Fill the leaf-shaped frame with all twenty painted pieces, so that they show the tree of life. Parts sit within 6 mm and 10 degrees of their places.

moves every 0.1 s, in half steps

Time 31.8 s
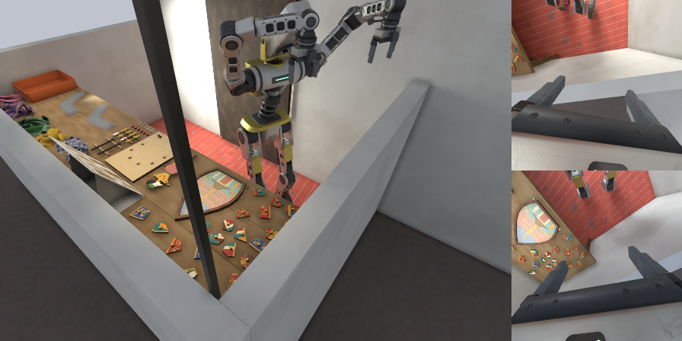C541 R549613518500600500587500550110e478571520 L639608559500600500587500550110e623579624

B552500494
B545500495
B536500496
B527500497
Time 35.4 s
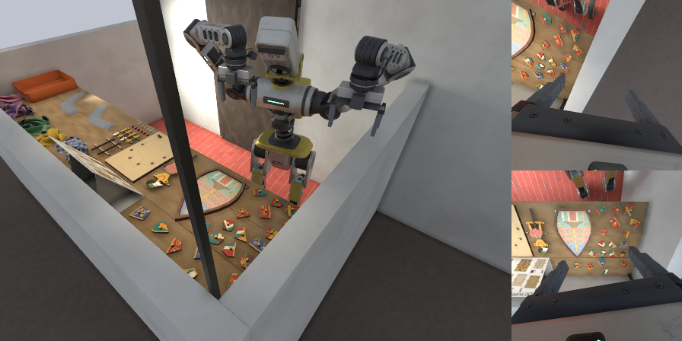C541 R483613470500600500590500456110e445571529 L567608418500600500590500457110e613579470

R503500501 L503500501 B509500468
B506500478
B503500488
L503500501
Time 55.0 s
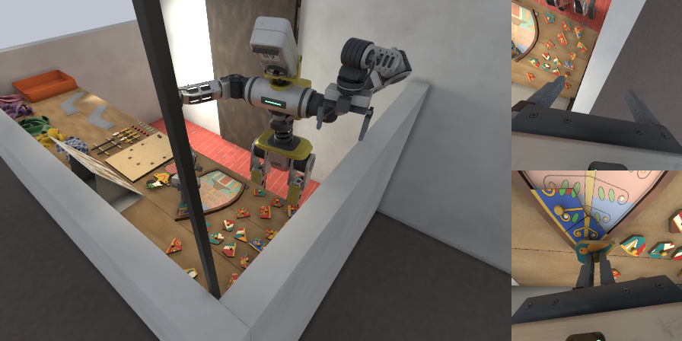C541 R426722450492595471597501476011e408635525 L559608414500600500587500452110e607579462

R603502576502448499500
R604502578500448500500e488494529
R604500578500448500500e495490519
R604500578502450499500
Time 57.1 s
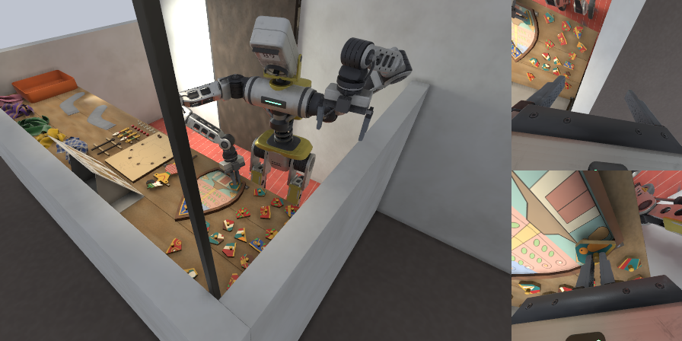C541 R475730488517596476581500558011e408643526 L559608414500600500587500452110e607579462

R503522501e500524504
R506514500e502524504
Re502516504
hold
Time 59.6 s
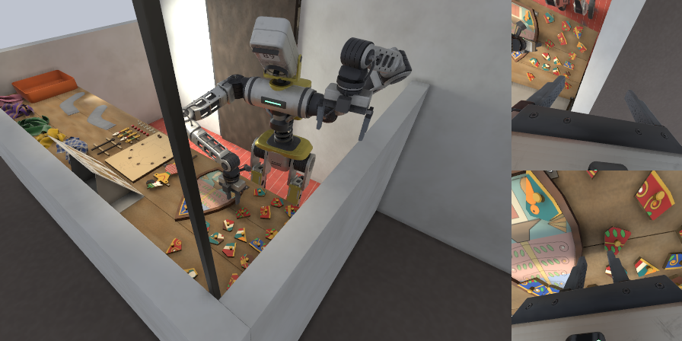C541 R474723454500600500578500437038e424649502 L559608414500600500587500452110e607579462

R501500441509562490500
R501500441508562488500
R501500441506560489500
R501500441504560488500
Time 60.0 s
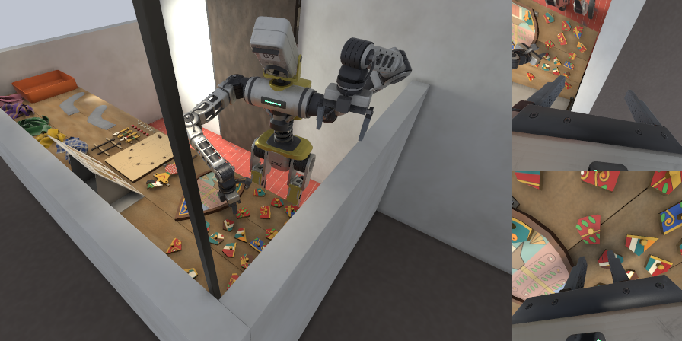C541 R474723441509599505542501409038e431652497 L559608414500600500587500452110e607579462

R502500438503562486500
R502500436501562487500
R502500436501562487500
R502498436498562486500
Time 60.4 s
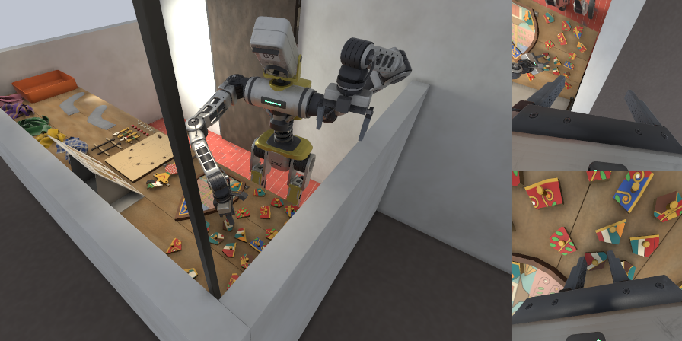C541 R475723428520598500497501400038e437654494 L559608414500600500587500452110e607579462

R501498435496562486500
R501500435495562487500
R501504435493562488500
R498510434491562489500
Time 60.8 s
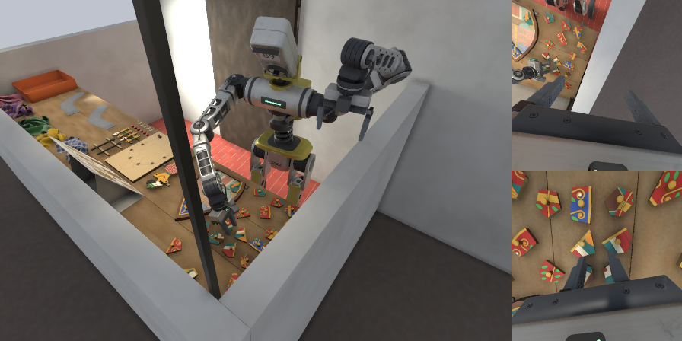C541 R475723414527595486452500412038e443656491 L559608414500600500587500452110e607579462

R496518434492560490500
R497534447492548492500
R499544461493534494500
R498542479495518498500
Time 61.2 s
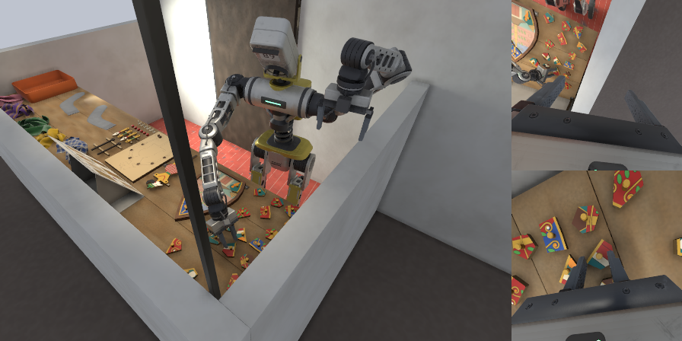C541 R475729403525592472425501434038e453660488 L559608414500600500587500452110e607579462

R500532494
R499522498
R502514499500500500500
R500506500
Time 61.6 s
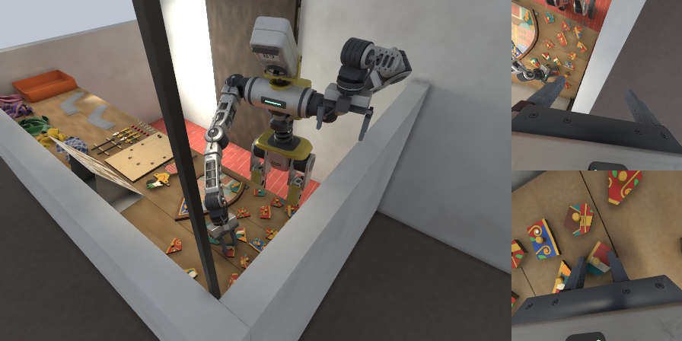C541 R474735402525592470423500437038e458662487 L559608414500600500587500452110e607579462

R500502500
hold
hold
R500500500500500500462
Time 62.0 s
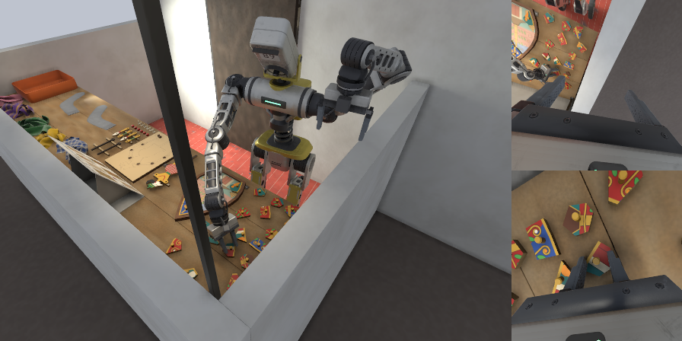C541 R474735402525592470423500437038e459662487 L559608414500600500587500452110e607579462

hold
hold
hold
R500496500
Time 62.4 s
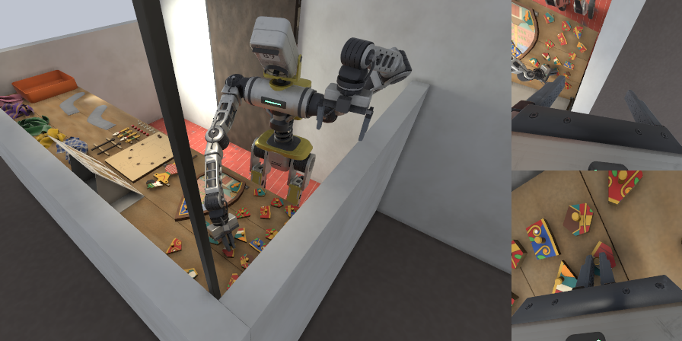C541 R474735402525592470423500437011e459662487 L559608414500600500587500452110e607579462

R500482500
R498464505500498500500
R493452525500490500500
R489448546500484500500
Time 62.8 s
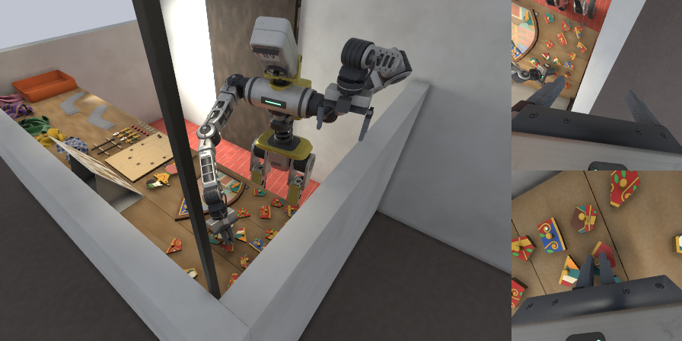C541 R474727405526592471425500433011e449659489 L559608414500600500587500452110e607579462

R483450568500478500500
R478470598502466499500e394482564
R474488624502458499500
R474498635502456499500
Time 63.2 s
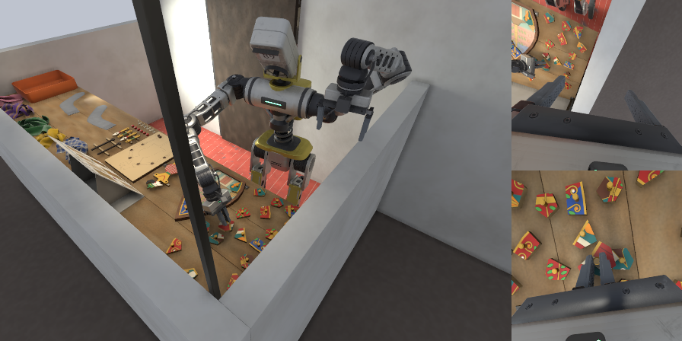C541 R469722427532592478444499417011e427656502 L559608414500600500587500452110e607580462

R475500636502458499500
R479502637502460499500
R481502636502462499500
R482502638502464499500
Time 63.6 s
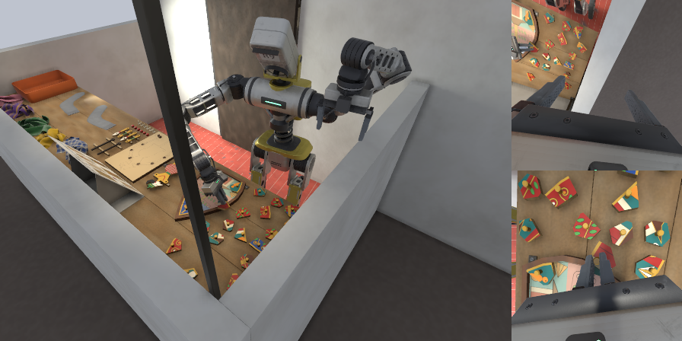C541 R464721455536592487469499405011e412655522 L559608414500600500587500452110e607580462

R484502637502466499500
R486502636502466499500
R486502638502466499500
R486502638502468499500e480474602
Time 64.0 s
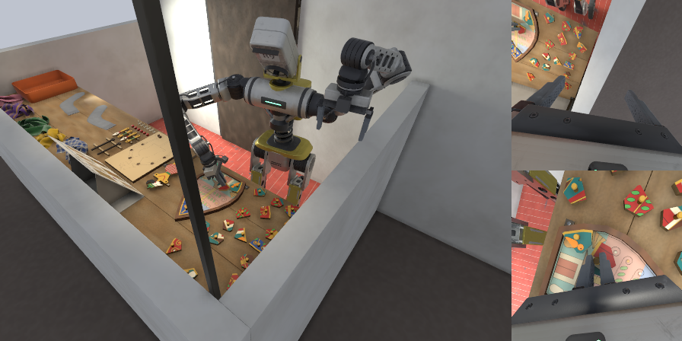C541 R461722484538592497492500400011e405652543 L559608414500600500587500452110e607580462

R487502634502470499500
R489504619500472500500
R492510599500478500500
R494516563502486499500
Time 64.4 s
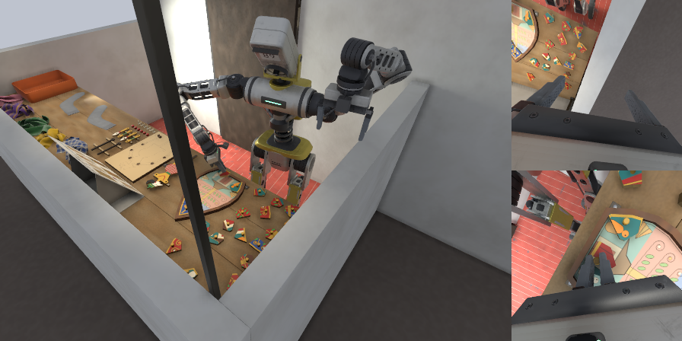C541 R459723507539592503510500400011e403647563 L559608415500600500587500452110e607579462

R497520529
R498520510
R499514503500498500500
R500508500
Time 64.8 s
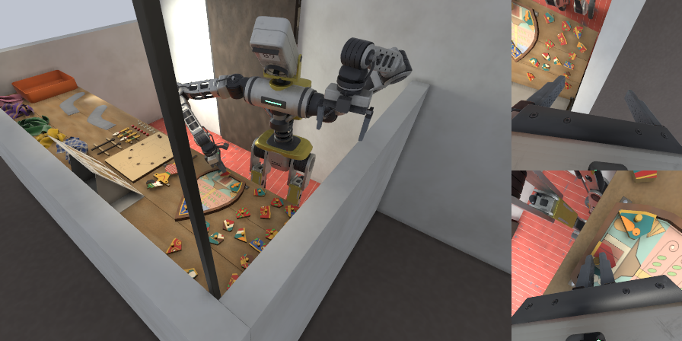C541 R459726510539592505512500401011e404648565 L559608414500600500587500452110e607579462

hold
hold
R499506498
R498514501
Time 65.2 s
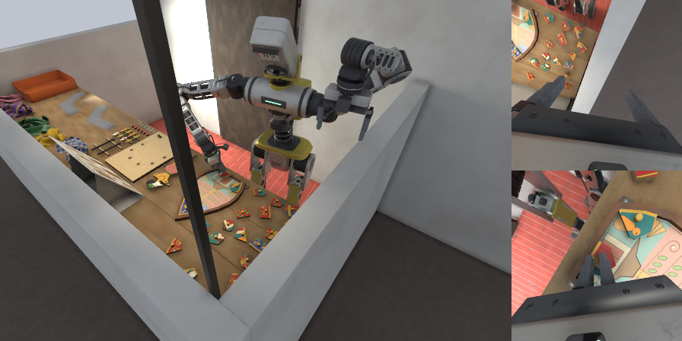C541 R459727510539592505512500401011e404648564 L559608414500600500587500452110e607579462

R498522501
R500526500
R501522502
R502514504
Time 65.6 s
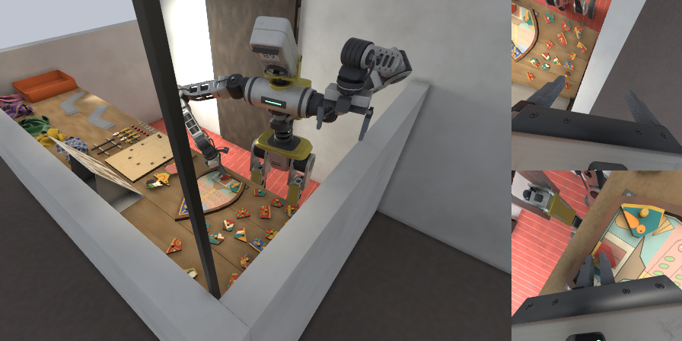C541 R459732510539592505512500401011e404650563 L559608414500600500587500452110e607579462

R503506503
hold
R501500502
hold
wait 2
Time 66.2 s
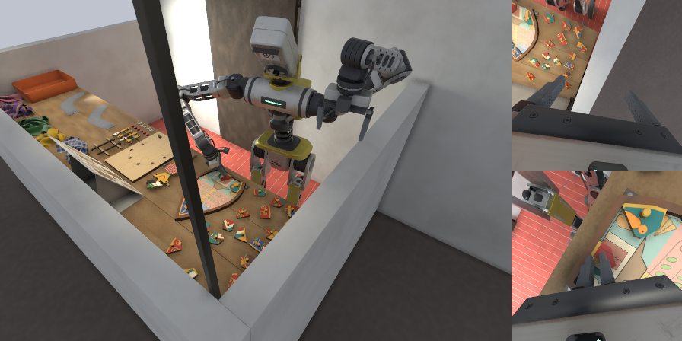C541 R459733510539592505512500401011e404650563 L559608414500600500587500452110e607579462

R500500500500500500517
hold
hold
hold
R500492500
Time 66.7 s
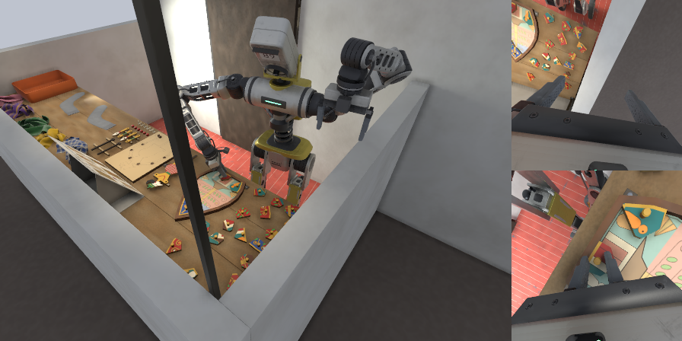C541 R459733510539592505512500401028e404650563 L559608414500600500587500452110e607579462

R500476500
R517462489500498504500
R546454470498494512500
R572462450497490519510e500520396
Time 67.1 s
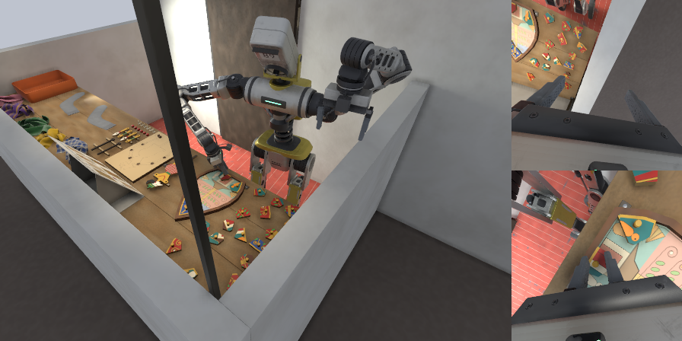C541 R463726508535593505514500401028e404650560 L559608415500600500587500452110e607579462

R589482439497488523500e516534352
R598498435496486526500e539542330
R601502431494486526500
R601504431493486525500
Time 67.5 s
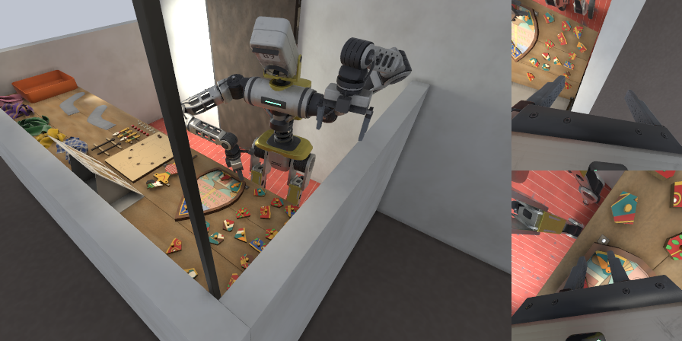C541 R483724494517598505524500403038e411658526 L559608414500600500587500452110e607579462

R601510431492486523500
R589524443493488520500
R565544460494490516500
R537550476495494509500
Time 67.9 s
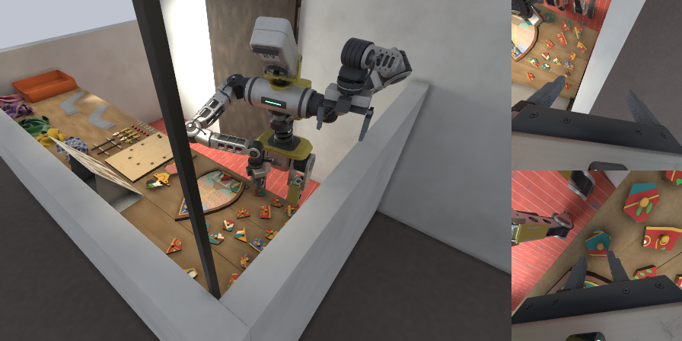C541 R501729482501600501532500405038e432664502 L559608414500600500587500452110e607579462

R515540489
R504528498
R498518501
R499510503
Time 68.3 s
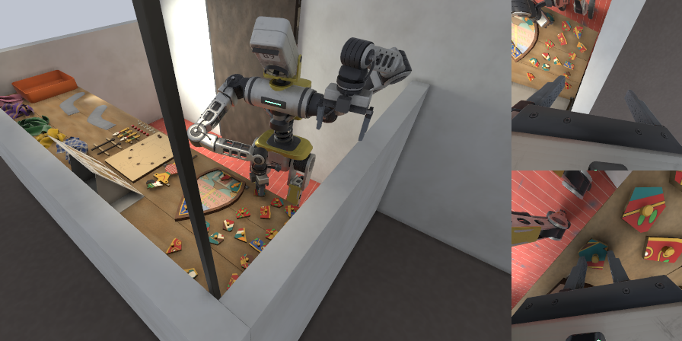C541 R503736481500600500533500406038e435667501 L559608414500600500587500452110e607579462

R500504500
hold
hold
hold
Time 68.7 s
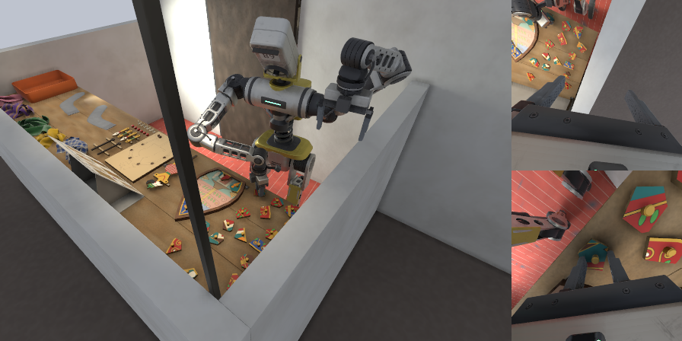C541 R503736481500600500533500406038e435668501 L559608414500600500587500452110e607579462

R500500500500500500462
hold
hold
hold
R500492500
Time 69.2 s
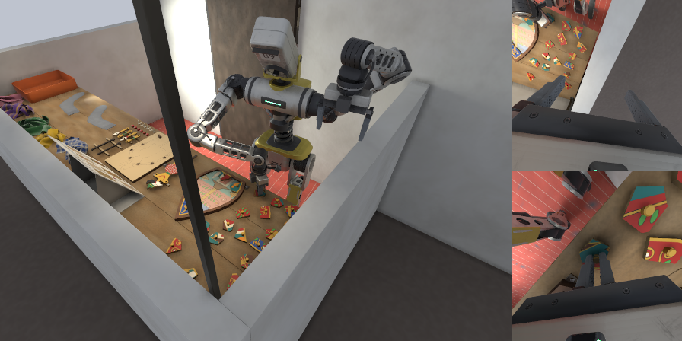C541 R503736481500600500533500406011e435668501 L559608414500600500587500452110e607579462

R500478500
R485460500500492500500
R460442502500480500500
R427442502500464500500
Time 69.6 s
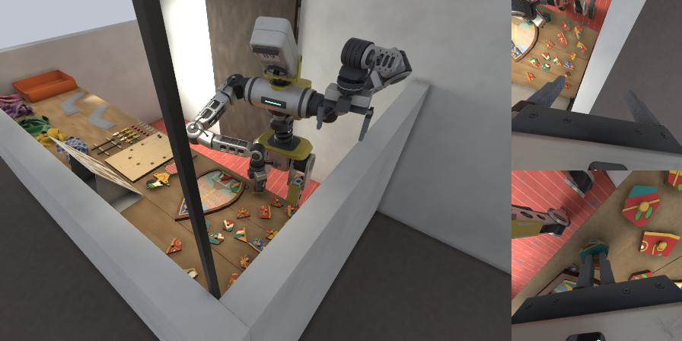C541 R499728481500600499539499408011e431662502 L559608414500600500587500452110e607579462

R401462502501450502500
R387482504503442501500
R382494504502440499500
R391500504500444500500
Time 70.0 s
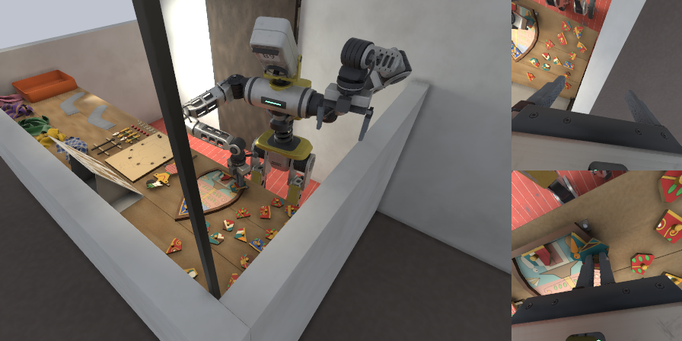C541 R476723481501600500572500430011e415651515 L559608414500600500587500452110e607579462

R406506505500450500500
R432512503500462500500
R461518501501480502500
R485520500499492503500
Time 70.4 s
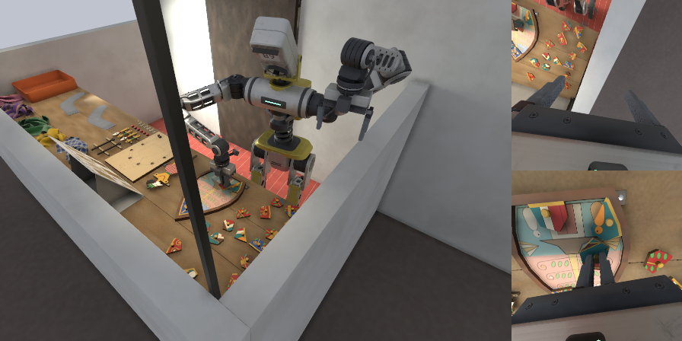C541 R461725482501600500588500452011e408647526 L559608414500600500587500452110e607579462

R497518499
R500512500
hold
hold
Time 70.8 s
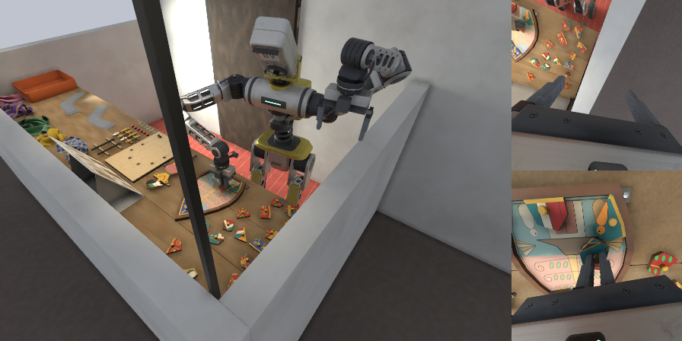C541 R461728482500600500588500453011e409648526 L559608414500600500587500452110e607579462

hold
R500506500
R500516500
R498524501
R500526500
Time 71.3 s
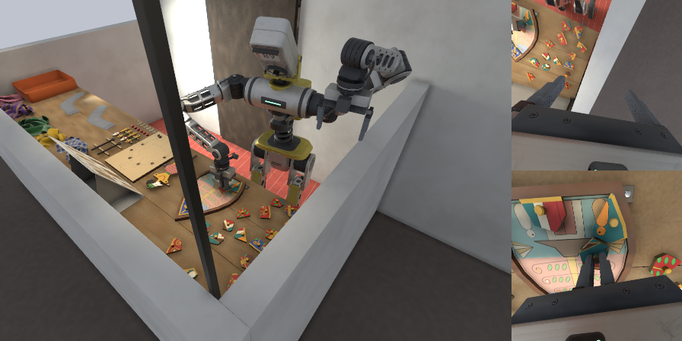C541 R461731482500600500588500453011e409650526 L559608414500600500587500452110e607579462

R503520501
R507514501
hold
R503502501
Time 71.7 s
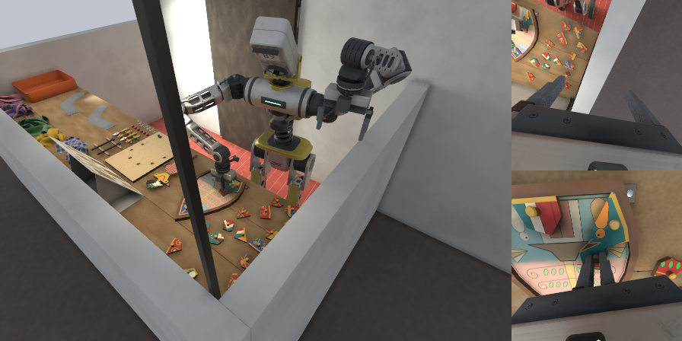C541 R462734482500600499588500453011e410652525 L559608414500600500587500452110e607579462

R503502501501500497500
hold
hold
R503502501500500500517
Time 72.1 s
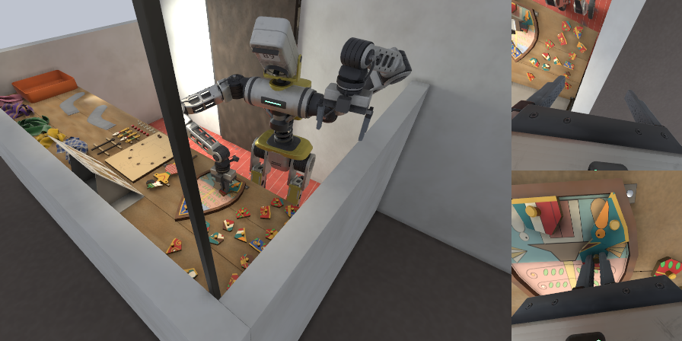C541 R462734482500600500588500453012e410652525 L559608414500600500587500452110e607579462

hold
hold
hold
R498496501
R498484501
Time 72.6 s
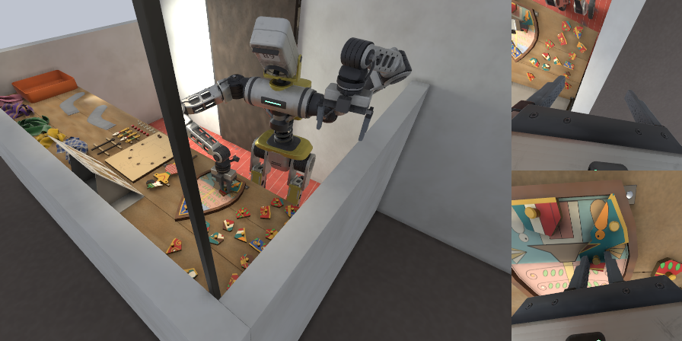C541 R462734482500600500588500453028e410652525 L559608414500600500587500452110e607579462

R505468496500498500500
R526454480498490501500
R551448461494478502510
R576464444493466503500e545484416
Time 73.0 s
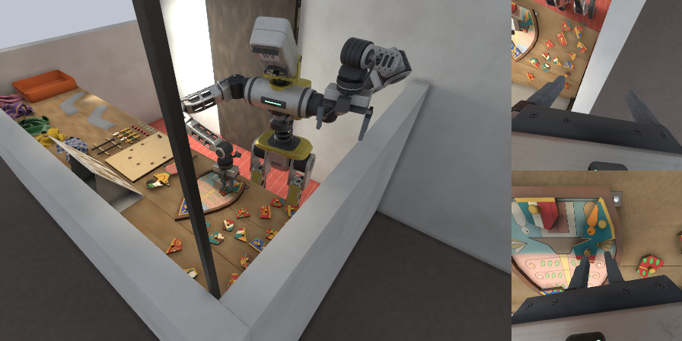C541 R467725478500600498592499460036e411648520 L559608414500600500587500452110e607579462

R593484433491460504500
R600496428488458503500
R602500427487458501500
R602500429487458501500
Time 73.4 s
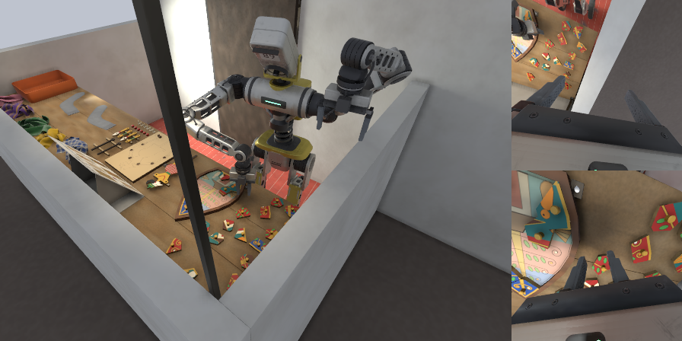C541 R488723464499599490599500489038e426649501 L559608414500600500587500452110e607579462

R602500429487458501500
R602500427487456499500
R602498427488456496500
R602498429488458496500
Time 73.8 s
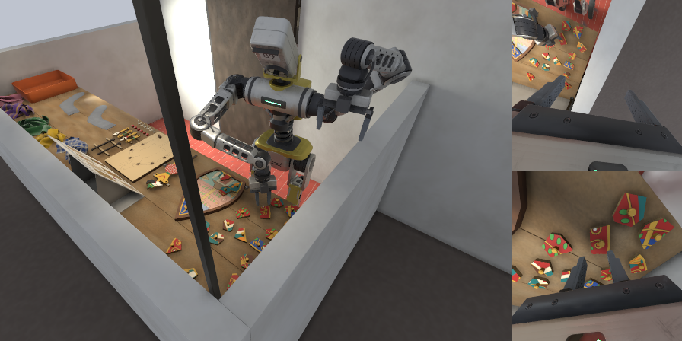C541 R509723448504598482598500521038e444650488 L559608414500600500587500452110e607579462

R602500429488458496500
R601508430487458495500
R594518435489460494500
R570536451491470495500
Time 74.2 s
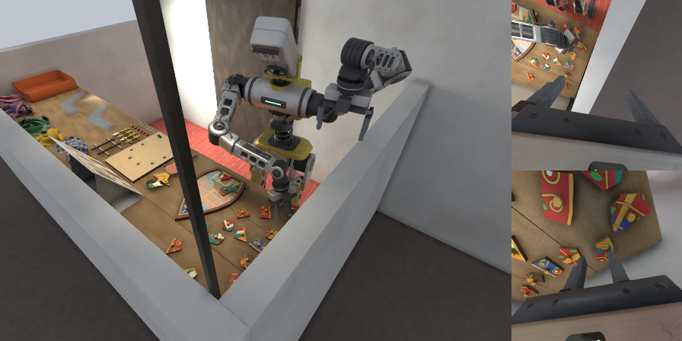C541 R531725434513596477587500550038e464653483 L559608414500600500587500452110e607579462

R545548468495482498500
R519546483497492499500
R504534494
R497522499
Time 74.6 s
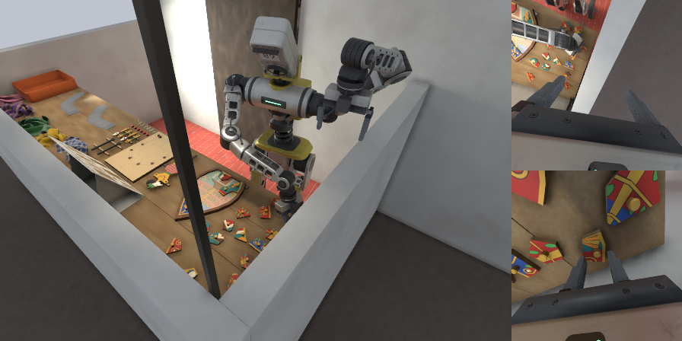C541 R537733429517596476582500557038e473658483 L559608414500600500587500452110e607579462

R498514501
R498508501
hold
hold
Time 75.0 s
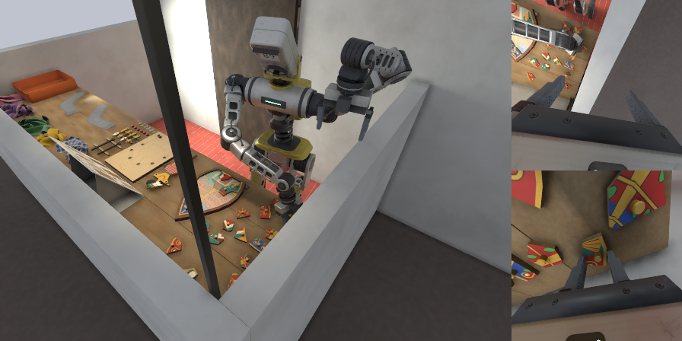C541 R537735429517596476582500557038e473659484 L559608414500600500587500452110e607579462

R500500500
R500500500500500500462
hold
hold
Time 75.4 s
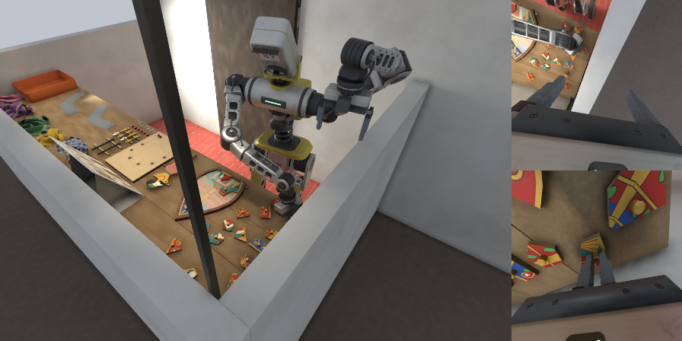C541 R537735429517596476582500557011e473659484 L559608414500600500587500452110e607579462

hold
R500498500
R500482500
R493462503500502500500
R467444520500516500500
